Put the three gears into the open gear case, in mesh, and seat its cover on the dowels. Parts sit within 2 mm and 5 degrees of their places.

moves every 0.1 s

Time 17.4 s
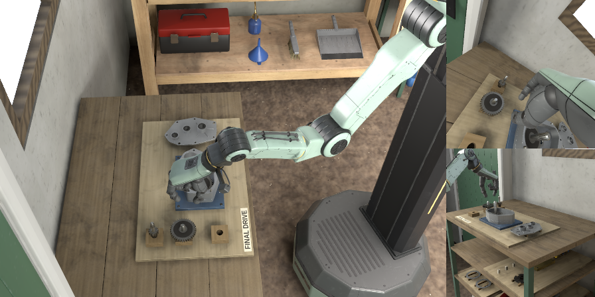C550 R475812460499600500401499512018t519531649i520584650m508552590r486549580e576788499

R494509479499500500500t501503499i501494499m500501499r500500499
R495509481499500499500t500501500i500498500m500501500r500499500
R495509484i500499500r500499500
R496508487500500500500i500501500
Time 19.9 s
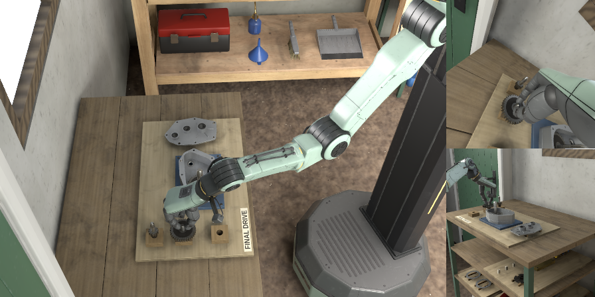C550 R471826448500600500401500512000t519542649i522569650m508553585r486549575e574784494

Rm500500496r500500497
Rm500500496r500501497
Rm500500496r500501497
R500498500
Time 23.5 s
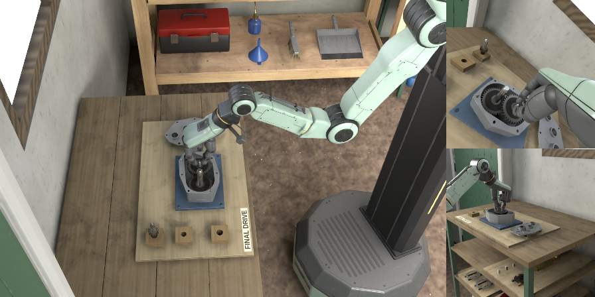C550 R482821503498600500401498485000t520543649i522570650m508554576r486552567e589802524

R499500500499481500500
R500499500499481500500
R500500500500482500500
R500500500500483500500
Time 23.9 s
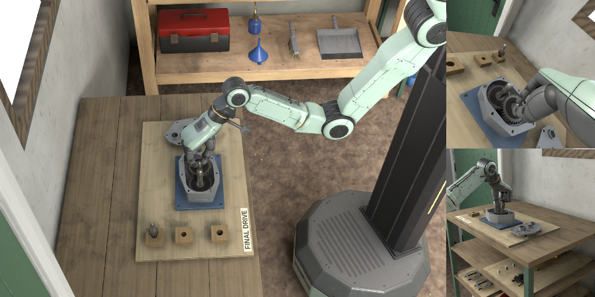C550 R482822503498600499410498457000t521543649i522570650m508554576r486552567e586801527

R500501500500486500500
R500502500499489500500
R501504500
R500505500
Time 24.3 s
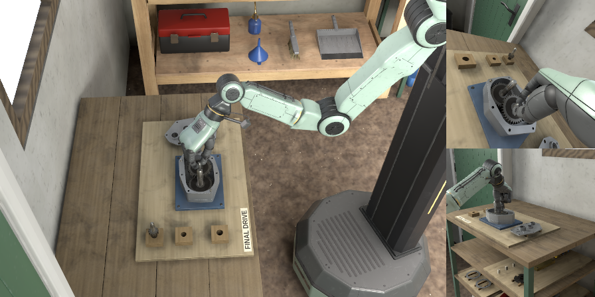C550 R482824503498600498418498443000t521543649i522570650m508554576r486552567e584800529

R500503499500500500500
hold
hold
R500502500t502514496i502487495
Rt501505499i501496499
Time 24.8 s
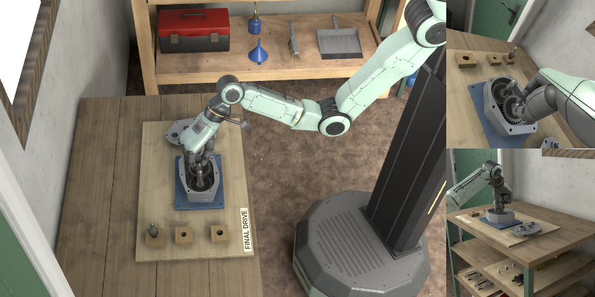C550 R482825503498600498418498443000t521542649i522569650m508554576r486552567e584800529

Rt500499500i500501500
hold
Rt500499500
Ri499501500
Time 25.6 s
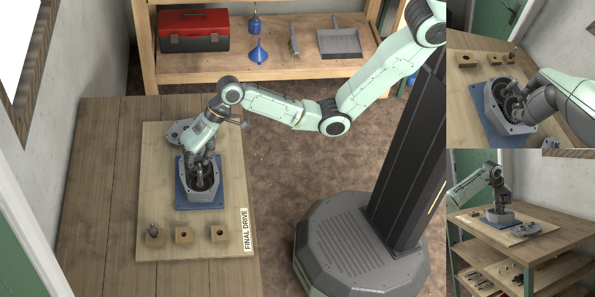C550 R482825503498600498418498443012t520534649i521577650m508552579r486550571e585800529

Rt499498500m500501506r500499507
Rm500500504r500500505
R500498500i500499500m500500503r500500503
R500491500r500500502
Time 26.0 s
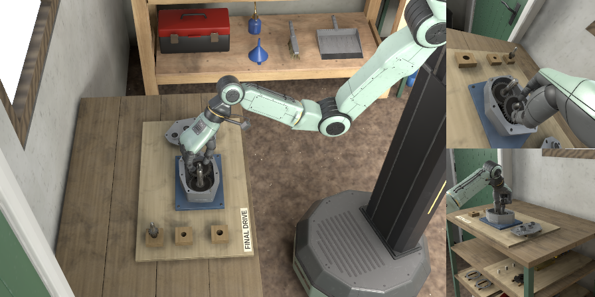C550 R482825503498600498418498443015t520532649i520580650m508552586r486549578e584800529

R500481499m500500503
R498469497m500500503
R495462491
R488470478500505499500m500501501
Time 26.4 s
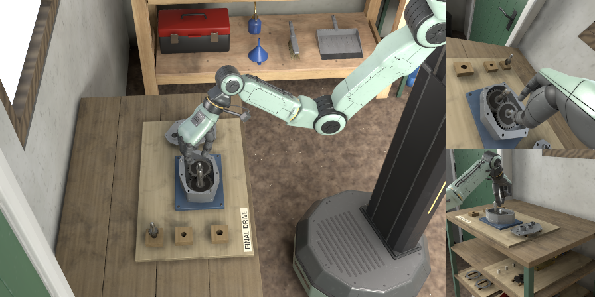C550 R481812501498600498418497443015t520532649i521580650m508552589r486549580e579797528

R480482465500511499500
R476493457501513499500
R475500454501514500500
R475503454500515501500
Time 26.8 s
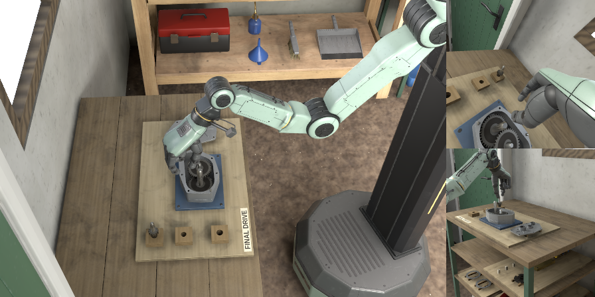C550 R471808484500600499409500459015t520532649i521580650m508553589r486549580e571790517

R475504455500514501500
R475505455500514500500
R475506456500514500500
R477506459500513501500
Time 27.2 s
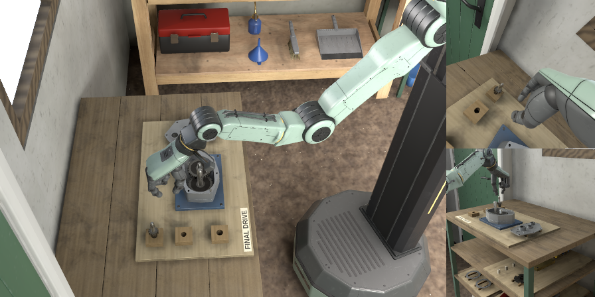C550 R459810464501600499402501480015t520532649i521580650m508553590r486549580e564779504

R480506463501512501500
R483506468500509501500
R485506473500505502500
R489505482500503501500
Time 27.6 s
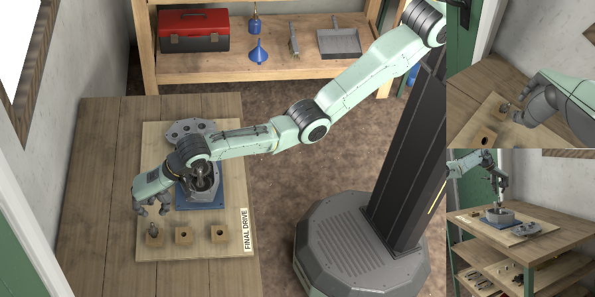C550 R451813449501600500400501494015t520532649i521580650m508553590r486549580e557766493

R495502492
hold
hold
hold
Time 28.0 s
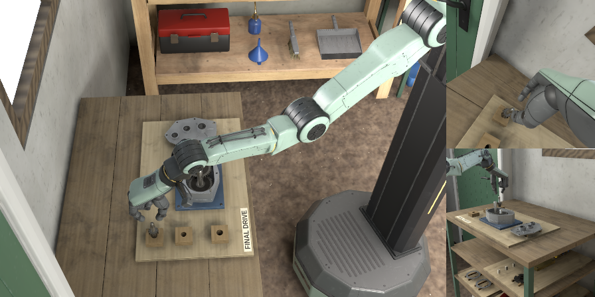C550 R450813447501600500400501495015t520532649i521580650m508553590r486549580e556763492

hold
R500506500t500503500i500497500
R500513501t500505500i500495500
R501517501
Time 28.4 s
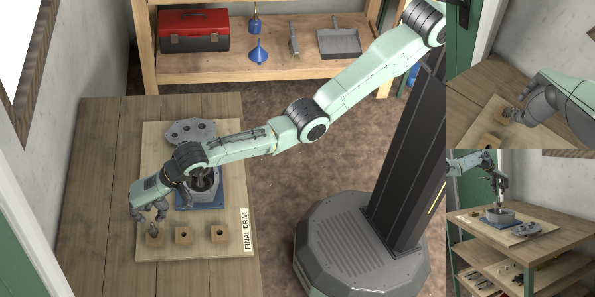C550 R450816447501600500400501495011t520535649i521577650m508553590r486549580e556764492

R500518501t500504500i501495500
R500515500t500504500i501495500
R500511500t500504500i501495500
Rt500504500i500495500
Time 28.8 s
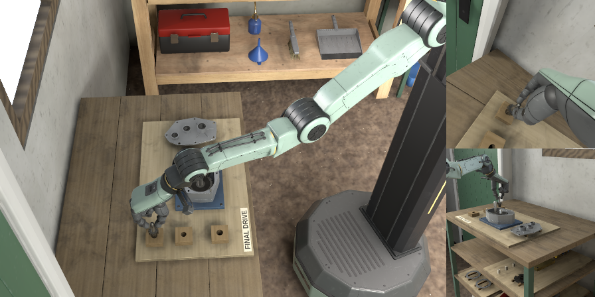C550 R450823447501600500400501495003t520540649i522571650m508553590r486549580e557764492

R500501500t500504500i500495500
Rt499500500i500498500
Rt500505498i501495498m500500499r500500499
Rt501511496i502491496m500499496r500500496
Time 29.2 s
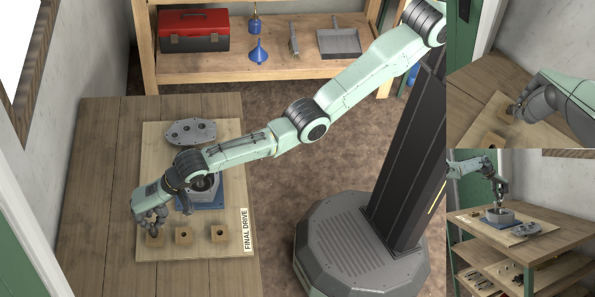C550 R450823447500600500400500495001t519541649i522568650m508553589r486549579e557764492

Rt501514495i502488495
Rt501513496m500500496r500500496
Rm500500496r500500497
Ri502488496m500500496r500500497
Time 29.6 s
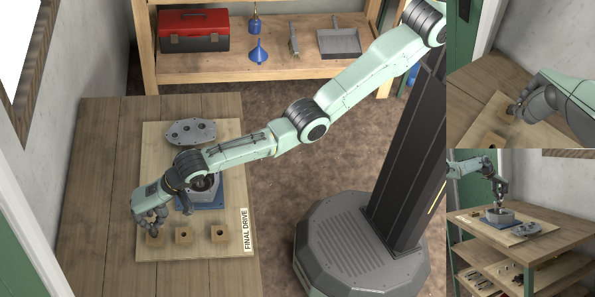C550 R450823447500600500400500495000t519543648i522568650m508552584r486549574e557765492

Rm500500496r500501497
hold
Rm500500496r500501497
R500498500
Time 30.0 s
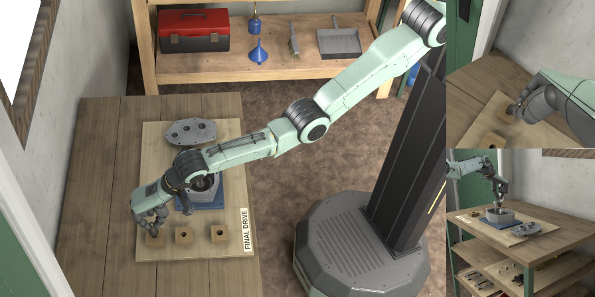C550 R450823447500600500400500495000t519543648i522568650m508552580r486550571e557765492

R500491500m500501497r500501497
R501482501
R502471507
R503464515
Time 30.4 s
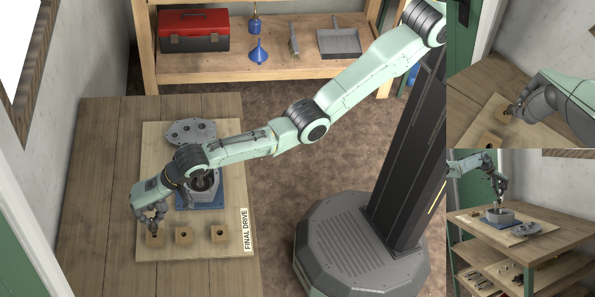C550 R450816449500600500400500495000t519543648i522568650m508553577r486551568e557766493

R506467528
R508476540500500500500
R510486547
R510492549
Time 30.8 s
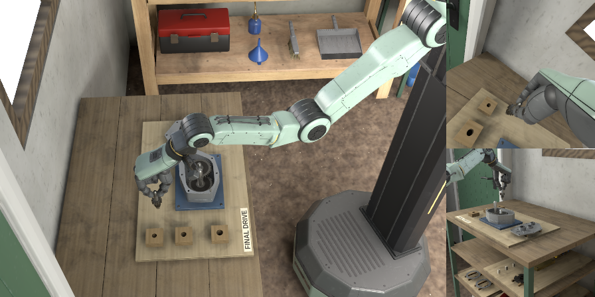C550 R454804464499600499400499495000t519543648i522568650m508553577r486551568e560774501

R510497550
R510500550500499500500
R511501550
R511500550
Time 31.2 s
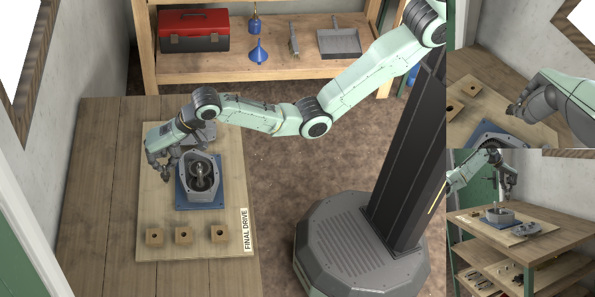C550 R458804486498600499400498494000t519543648i522568650m508553577r486551568e565783513

R510500549
R509501546
R508501537
R505500525
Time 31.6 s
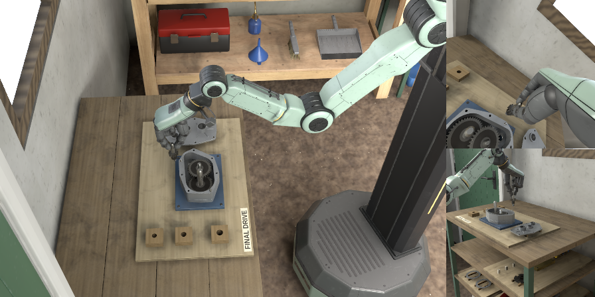C550 R463804506499600499400499494000t519543648i522568650m508553577r486551568e568788523

R503499513t502512497m500501499r500501499
R501499504501501500500
hold
hold
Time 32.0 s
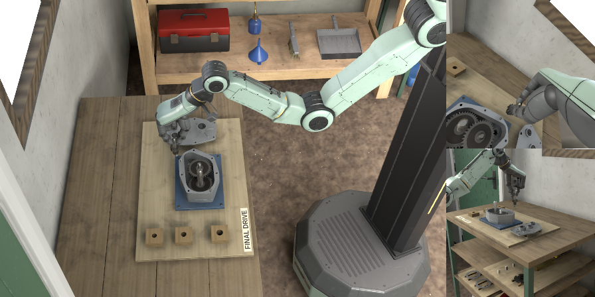C550 R463804510499600500400499495000t519543648i522568650m508554576r486552567e569789524

R510500503
R519501506499500500500
R523503507
R522505506
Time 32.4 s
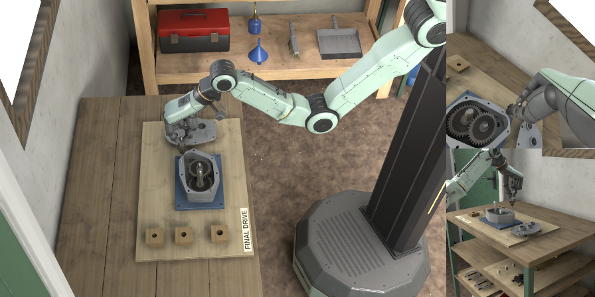C550 R470805511498600499400498495000t519543648i522568650m508554576r486552567e574793525

R514512505
R506518503
R502521501
R501522500500499500500
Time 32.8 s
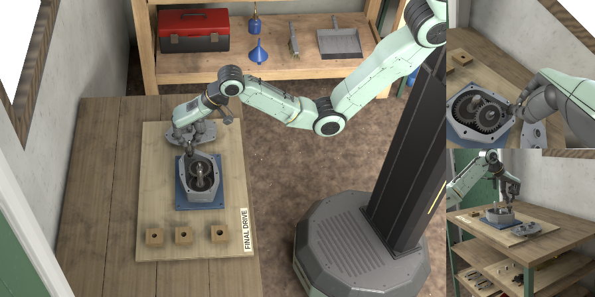C550 R474812513499600499400499495000t519543648i522568650m508554576r486552567e580797526

R500519500500496500500
R500513500500492500500
R500506500499487500500
R500503500499483500500
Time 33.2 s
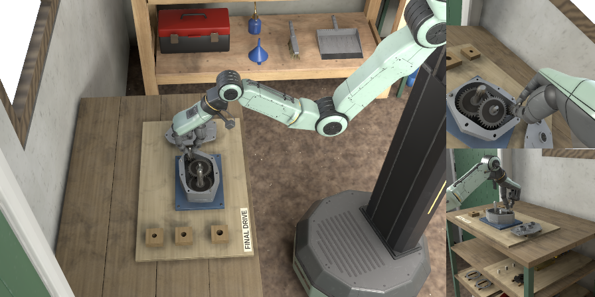C550 R474819513499600499402499482000t519543648i522568650m508554576r486552567e581798528

R499501500500481501500
R500501500500481500500
R500501500500481500500
R499500500500481500500
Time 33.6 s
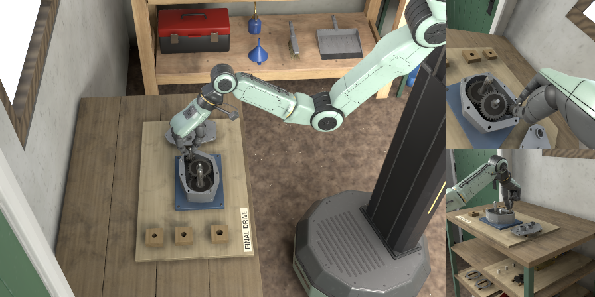C550 R474819513499600499411499454000t519543648i522568650m508554576r486552567e578796531

R500500500499482500500
R500501500499483500500
R500502500500485500500
R500503500500489500500
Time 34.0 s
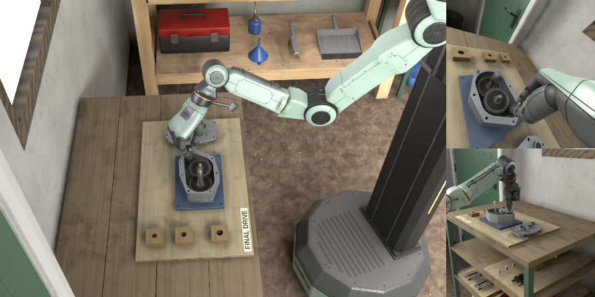C550 R474820513499600498426498432000t520543648i522568650m508554576r486552567e574793534

R500505500
R500505500
R501503500
hold
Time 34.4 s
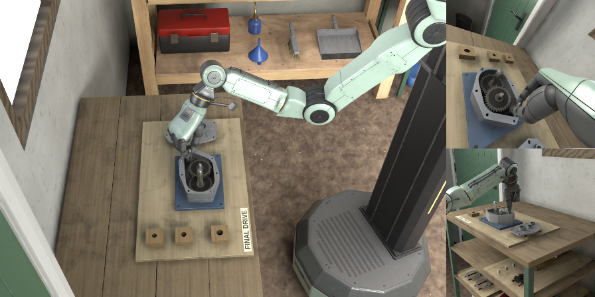C550 R474822513499600498429498429000t520543648i522568650m508554576r486552567e573793534

hold
hold
Rt501506498i501494498
Rt500499500i500499500
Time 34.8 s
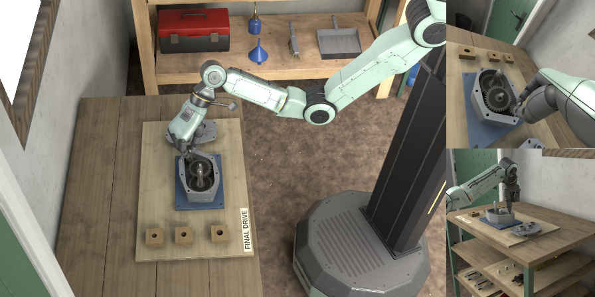C550 R474822513499600498429498429000t520543648i522569650m508554576r486552567e574793534

Ri500501500
hold
Rt500499500i500501500
Ri500501500
Rt500495500i499505500m500500501r500500501
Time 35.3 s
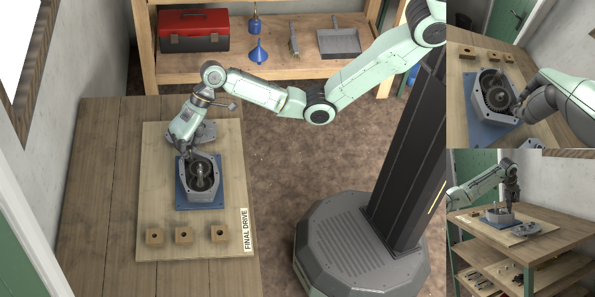C550 R474822513499600498429498430003t519540649i522571650m508554576r486552567e574793534

Rt500494500i499507500m500501504r500498506
Rt500496500m500498508
Rm500498509r500499506
Rr500499506
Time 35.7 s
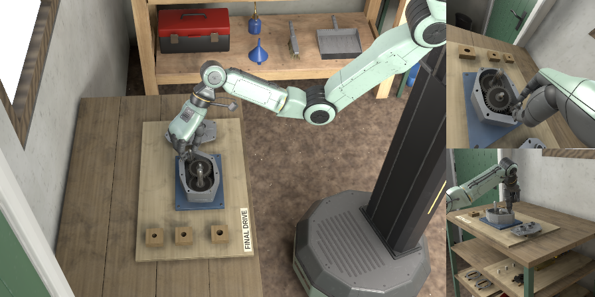C550 R474822513499600498429498430011t519535649i521577650m508553584r486550573e574793534

Rr500499506
R500496499m499500503
R500488499
R500481500m500500503r500500501
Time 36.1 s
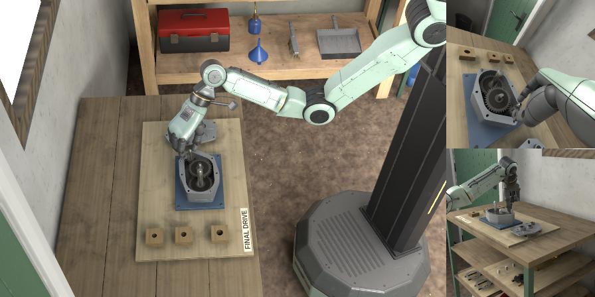C550 R474820512499600498429498430011t519535649i521578650m508552588r486549579e573792534

R500476500
R500481500m500500501
R500491500
hold
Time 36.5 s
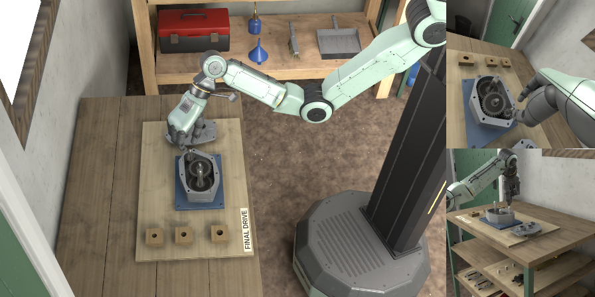C550 R474812512499600498429498430011t519535649i521578650m508552590r486549580e571791535

hold
hold
Rt500498501i500502501m500500501
Rt500489502i500513502m499501513
Rt500472502i504530502m498513537
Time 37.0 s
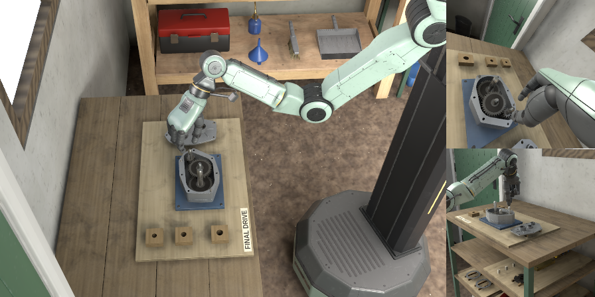C550 R474812512499600498429498430022t519528650i521587652m507552599r486549580e571790535

Rt501464500i508535500m498546554
Rt501466497i505529497m498570542
Rt500478496i506518496m502556519
Rm503529502
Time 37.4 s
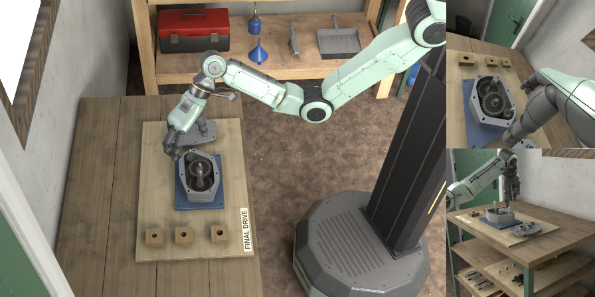C550 R474812512499600498429498430113t519490648i529623650m507621650r486549580e571790535

Ri503504499m502509500
Rm501503500
R501500502500499500500t500508501i500493501m500495500
R501500507t500512502i500490501m500491500
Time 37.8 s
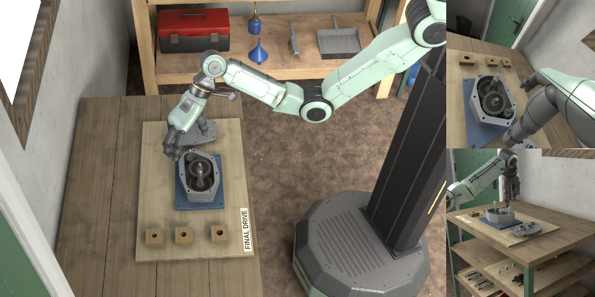C550 R474812513499600498430498429110t519492648i530620650m508622650r486549580e571790535

R502500512500498500500t500513501i500489500m500489500
R503500516500497500500t500512500i500490500m500490500
R504500520500497500500t500511500i500490500m500489500
R505500524501497500500t500510500i500490500m500489500
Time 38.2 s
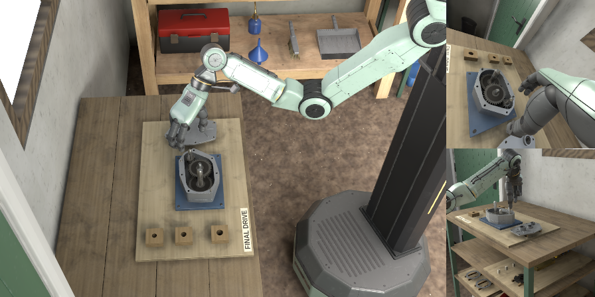C550 R476812521499600498433498426080t519508649i530606650m508608650r486549580e571790538

R506501526501496499500t500511500i500489500m500489500
R506503526500495499500t500511500i500489500m500490500
R506505527500496500500t500510500i500489500m500490500
R505507526501496500500t500509500i500490500m500489500
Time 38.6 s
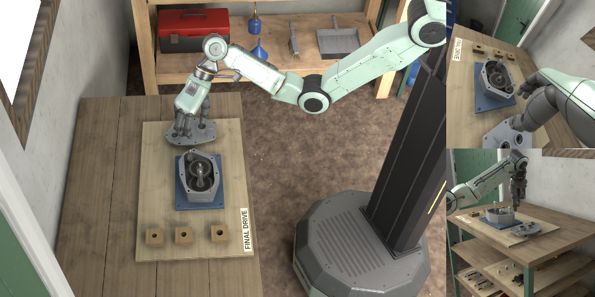C550 R479814533500600499438499422054t519521649i530592650m508594650r486549580e571790544

R506510525501496500500t500509500i500490500m500489500
R505512524500496500500t500502500i500495500m500495500
R505514523500496499500t500502500i500496500m500495500
R504515522501496500500i500499500m500499500
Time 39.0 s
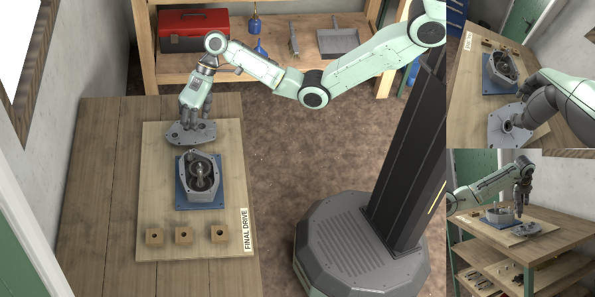C550 R481820544500600499443499418040t519526649i530584650m508585650r486549580e572790549

R504515520501496500500t501505499i500497499m500497499r500500499
R504515516501496500500t500502500i500499500m500499500r500499500
R503513512t500502500i500499500m500498500
R502510510500499500500t500506499i500497500m500497499r500500498
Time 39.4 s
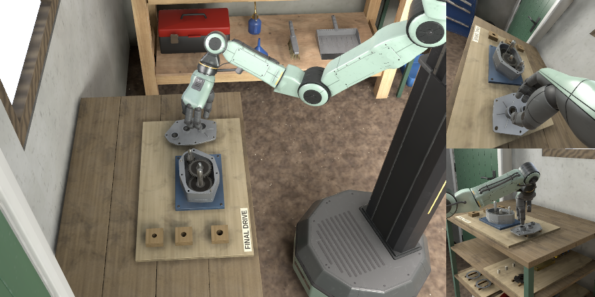C550 R483826550500600500447500415035t520529649i530583650m508583650r486548579e573790552

R501507507t499500500i500501500m501500500r500501500
Rt500498500m500501500r500500501
hold
hold
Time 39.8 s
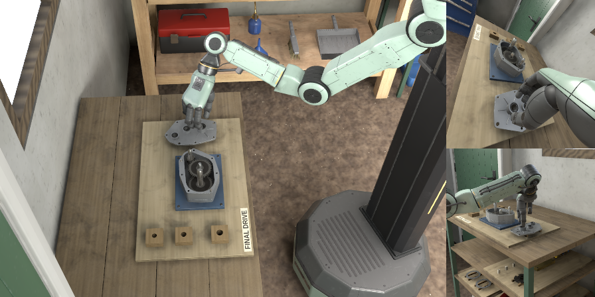C550 R483827552500600500447499415036t519528648i530584650m508583649r486548580e573790553

hold
R501508499
R501515499
R501516499
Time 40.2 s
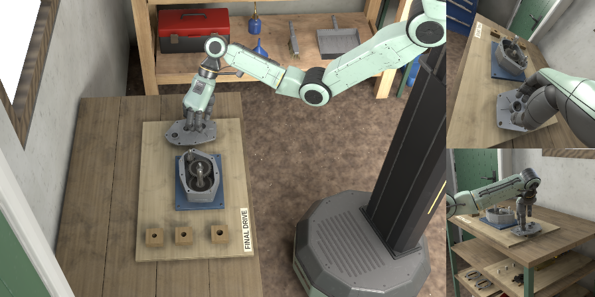C550 R483832551500600500447500415037t519528648i530584650m508583649r486548580e574790552

R500513499
R500508500
hold
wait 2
Rt500503500i500497500m500497500
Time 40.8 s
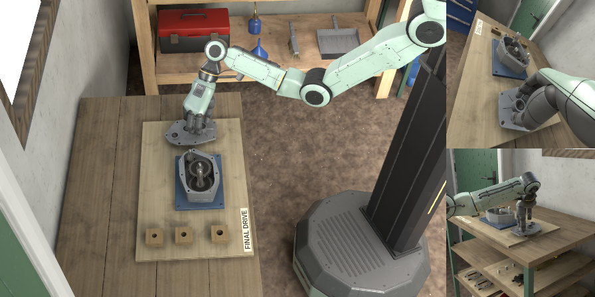C550 R483834551500600500447500415036t520528648i530584650m508583649r486548580e575791552

Rt500504500i500496500m500496500
Ri500496500m500496500
Rt500504500i500495500m500501500
Ri500495500
Rt500504500i501500500
Rt500504500i500501500
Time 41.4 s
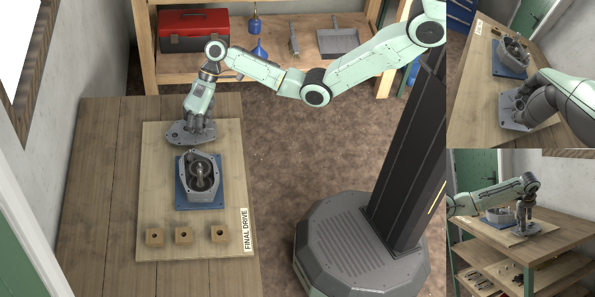C550 R483834551500600500447500415029t519533649i531579650m508582650r486548580e575791552

Rt501509498i499494499m500495499r500501499
Rt502519494i498487496m500490496r500500496
Rt503528490i498482495m500486495
Rr500500496
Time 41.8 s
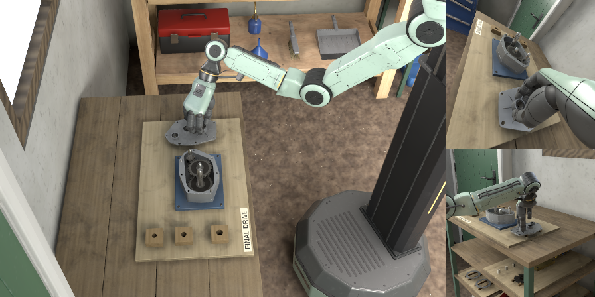C550 R483834551500600500447500415024t520536648i531577650m508579649r486548576e575791552

Rt503528490r500500497
Ri497484495r500500497
Rr500501497
Rr500501497
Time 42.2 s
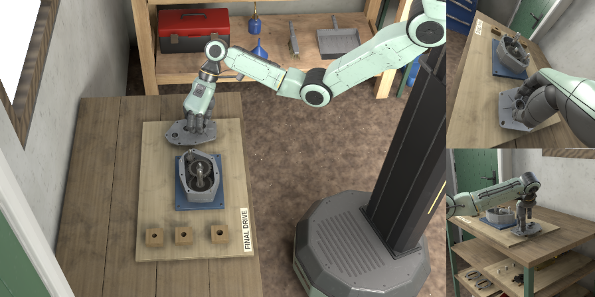C550 R483834551500600500447500415023t520536648i531577650m508579649r486549572e575791552

R500496499501501500500
R500488499501502500500r500501497
R500478500500506500500
R500470500500513501500
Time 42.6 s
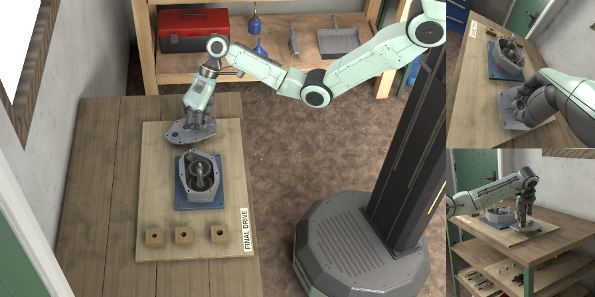C550 R483828551500600500441500420023t518536648i531577650m508580650r486550569e575791552

R500466500501517501500t505524492i498485495r500501498
R501466499501518501500t505525492i497484495
R500468496501518501500t505527491m499487495r500501499
R500470492501517501500
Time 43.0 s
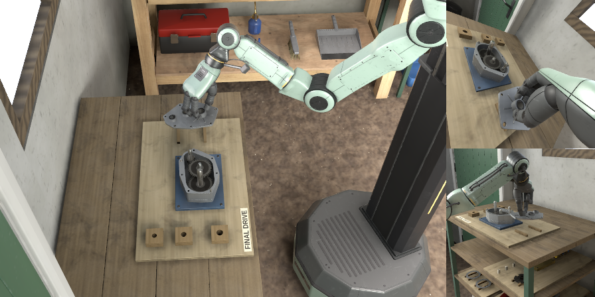C550 R483814550499600502421501439023t518536648i531577650m508580649r486551567e578794549

R500472486501517501500t505527491
R501476479501518501500
R501483474501517501500
R501490470501517501500
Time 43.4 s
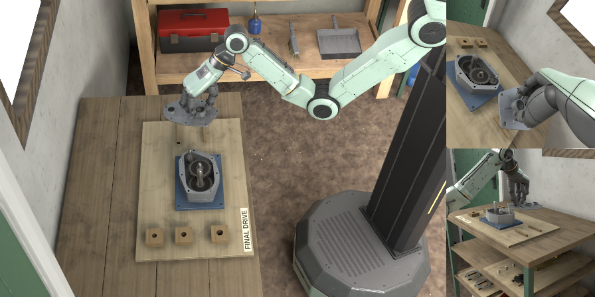C550 R483805541499600504407500463023t518536648i531577650m507579649r486551567e579796543

R501495468501517501500
R501497468501517501500
R501499468501518501500
R500499467501518501500
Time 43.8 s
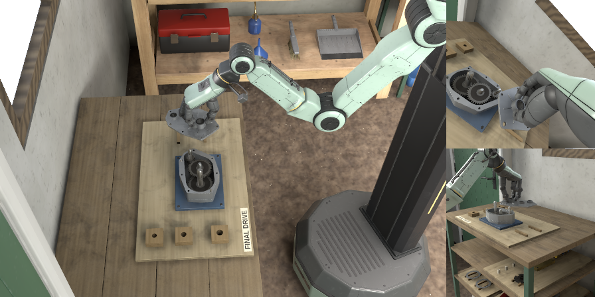C550 R483804526499600505400500490023t518536648i531577650m507579650r486551567e582798532

R501499467501517501500
R501499468501517501500t506527491i498483494
R501499468501517501500
R501499468502517501500
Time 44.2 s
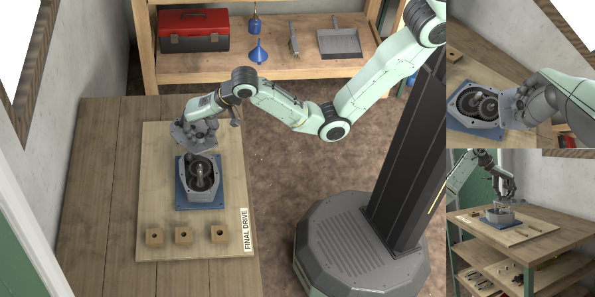C550 R483804512500600507401499517023t519536648i532577650m507579649r486551567e582798522

R500499468502518501500
R500499467501518501500
R501499468501517501500
R501499468501517501500
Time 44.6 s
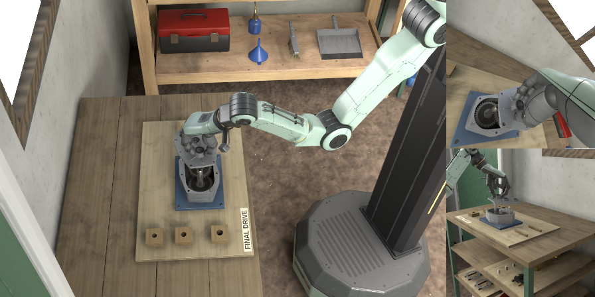C550 R483804498501600508410497544023t519536648i532577650m507579649r486551567e580795511

R501503471501514501500
R501507477501507501500
R500507486501502500500
R500502495
